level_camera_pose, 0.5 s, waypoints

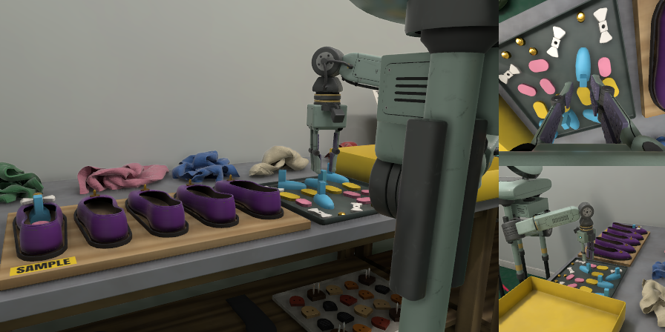R 187 198 967, 0 100 0, -99 0 -16, 29. Base. Camera 1131, 0 21 98, 100 -1 0
R547550492500600500401500484029 B500500500

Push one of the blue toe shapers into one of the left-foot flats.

R546560493500600500401500485030
